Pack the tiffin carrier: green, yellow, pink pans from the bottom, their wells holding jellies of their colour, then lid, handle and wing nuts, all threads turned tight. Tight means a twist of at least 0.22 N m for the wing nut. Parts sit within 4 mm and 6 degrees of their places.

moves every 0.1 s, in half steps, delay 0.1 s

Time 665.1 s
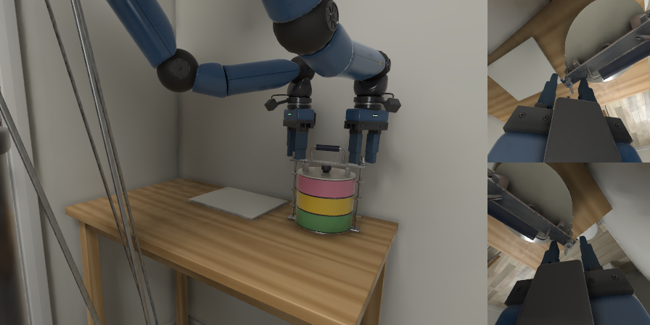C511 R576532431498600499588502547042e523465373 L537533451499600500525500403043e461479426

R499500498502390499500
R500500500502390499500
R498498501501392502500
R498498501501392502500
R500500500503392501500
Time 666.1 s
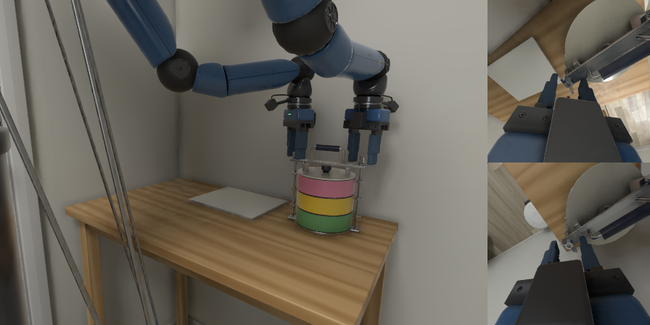C511 R575532431499600499439500580042e523466372 L537533451499600500525500403043e461479426

hold
R500500500500500500475 L499498498500500500474
R500498500500504500500 L499498498500502500500
R500498500500508500500 L500500500500508500500
R500500500500516500500 L498500501500516500500
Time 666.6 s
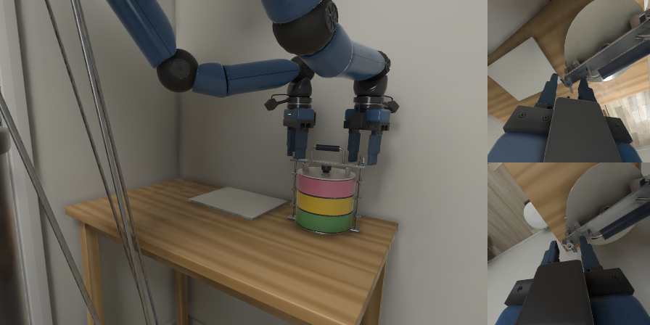C511 R575532431498600499440500580042e523466372 L537533451499600500525500403036e461479426

R500500500500528500500 L498498501500528500500
R499500498499552498500 L498500501500550500500
R499500496497574499500 L500500500500572500500
R499500498497590499500 L500500500500584500500
R500498500499602498500 L500498500500590500500
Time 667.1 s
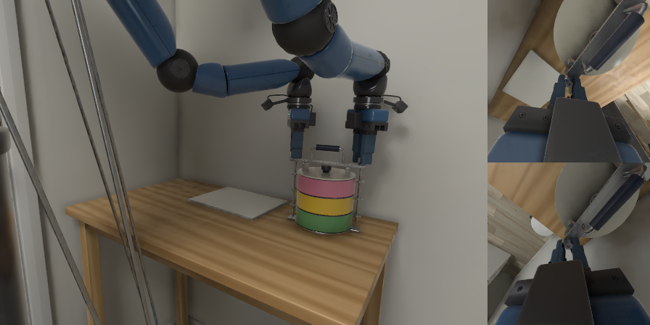C511 R575532431499600499476501597018e523466372 L537533451499600500486500401017e461479426

R500498500499608498500 L500498500500592500500
R500500500497610499497 L500500500500586500500
R500500500497610499496 L500500500500552500500
R500500500499610498509 L500500500500518500500
R500500500499610498500
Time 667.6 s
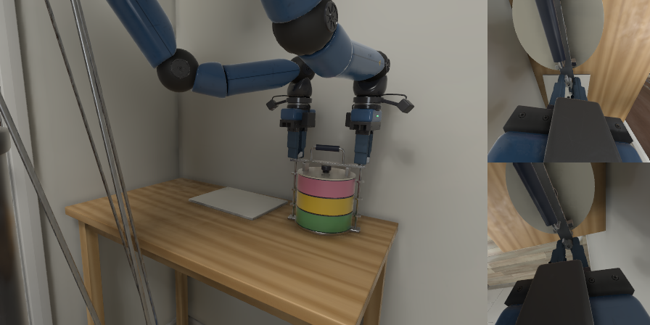C511 R575532431499600499569502572018e523466373 L537533451499600500423499436017e462479426

R500498500499602498500
R500498500500564500500
hold
hold
hold
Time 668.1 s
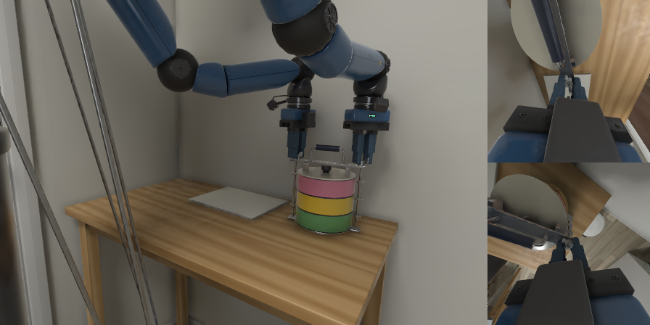C511 R575532431499600499599501511018e523466372 L537533451499600500422499437017e462479426

hold
hold
R500500500500512500495 L500498500500512500495
R500500500498526501500 L500498500500526500500
R500500500498544501500 L500500500498544501500
R500500500499558498500 L500500500497558499500
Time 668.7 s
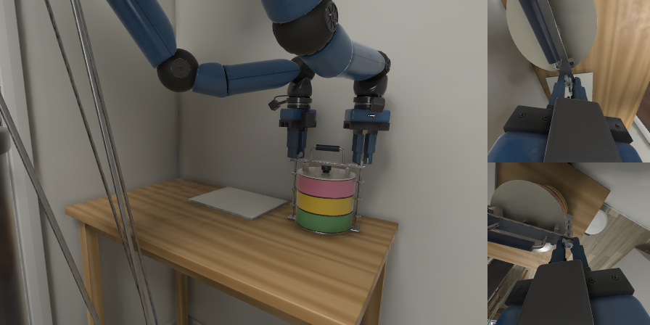C511 R575532431498600499600502498015e523466372 L537533451499600500415499448018e462479426

R500500500499564498495 L500500500499564498500
R500500500500566500500 L499500498500566500495
R500500500498568501500 L499500498500568500500
R500500500497568499500 L499500498500568500500
R500500500499568498500 L497500499498568501500
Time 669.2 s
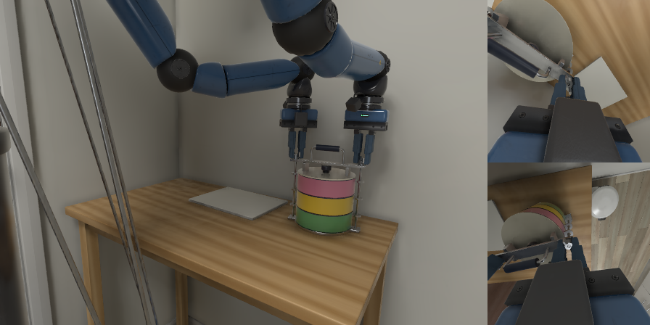C511 R575532431498600499581501441015e523466372 L537533451500600500400500505015e461479426

R500500500500568500500 L497500499498568501500
R500500500500568500500 L499500498500570500500
R500500500499570498505 L499500498500570500505
R500500500499572498500 L497500499498570501500
R499500498500568500505 L498500501498568501505
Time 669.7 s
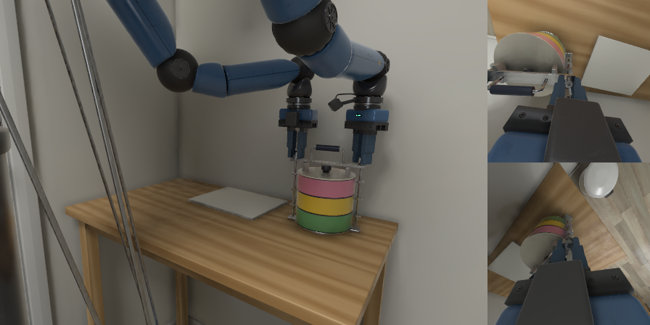C511 R575532431499600499533499406017e523466372 L537533451500600500421500561018e461479426

R499500498500544500500 L498500501500546500500
R500500500500520500505 L497500499500520500505
hold
R500500500500504500505
hold
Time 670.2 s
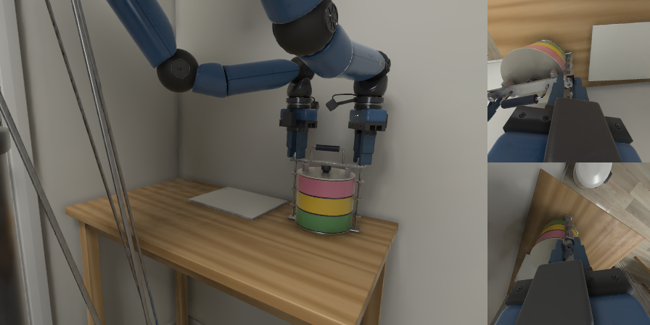C511 R575533431499600499508499400021e523466372 L537533451500600500438500579021e461479426

R500500500500502500500
hold
hold
R498500501500502500521 L497500499500504500521
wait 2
R499498498
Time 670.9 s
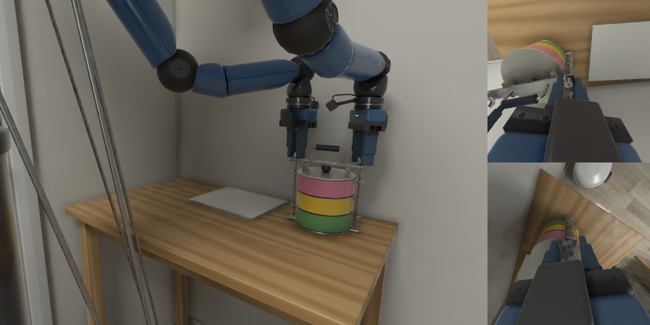C511 R575533431498600499508499400042e523466372 L537533451500600500438500579021e461479426

hold
L500498500
hold
hold
R500486500 L500486500
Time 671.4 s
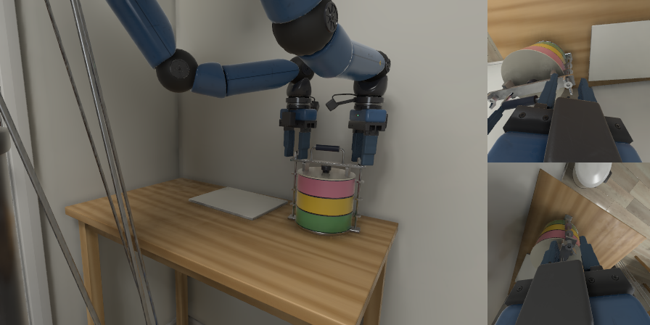C511 R575533431498600499508499400042e523466372 L537533451500600500440500580042e461479426

R500460500 L500460500500498500500
R502450482 L484450509500492500500
R509460451 L458458523500484500500
R515482425 L434480535501478502500
R518504411 L420504543501476502500
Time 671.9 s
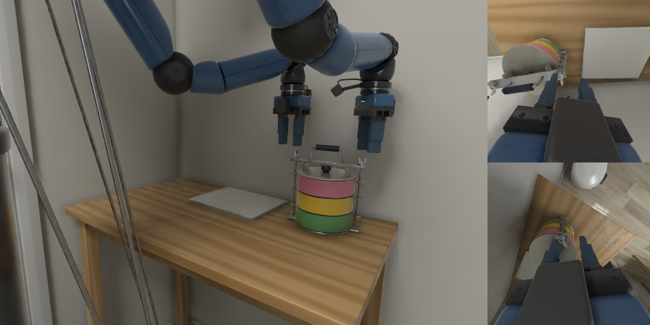C511 R577523424499600499508499400042e522469369 L531524454500600500433500574042e459480427

R518516415 L424518541500478500500
R515516434 L442516532500482500500
R508510460 L465510520500488500500
R504504483 L487504510
R501502497 L497502503
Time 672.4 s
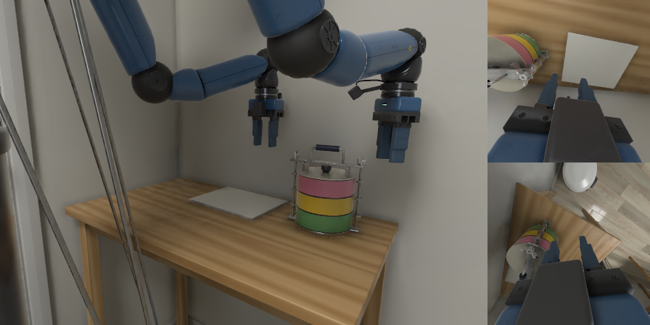C511 R581526407498600499508499400042e520476357 L515527463500600500422500562042e447485427

hold
hold
hold
hold
hold
hold
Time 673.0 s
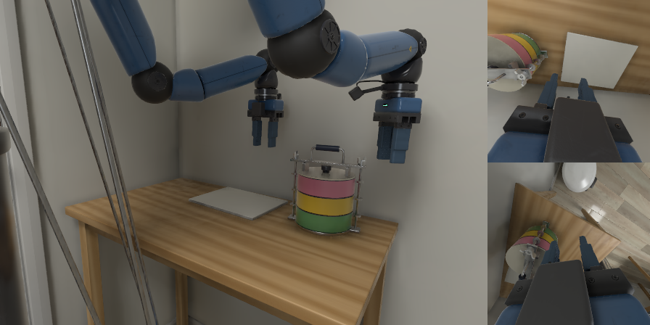C511 R581527407498600499508499400042e520476357 L515527463500600500422500563042e446486427

hold
hold
hold
hold
hold
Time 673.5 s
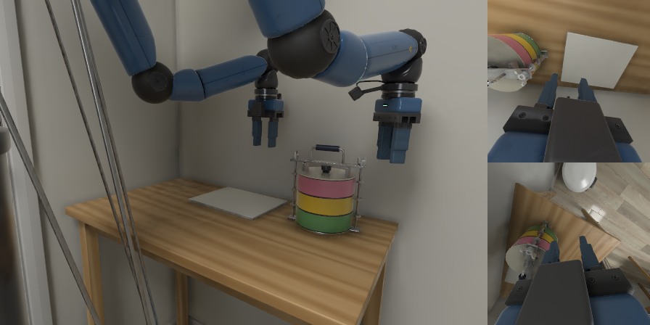C511 R581527407498600499508499400042e520476357 L516527463500600500422500563042e446486427

hold
hold
hold
hold
hold
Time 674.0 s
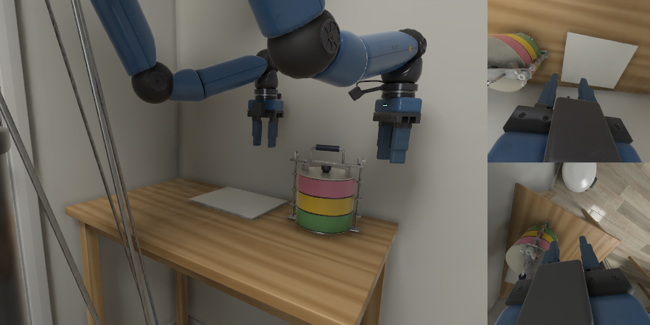C511 R581527407498600499508499400042e520476357 L516527463500600500422500563042e446486427

done
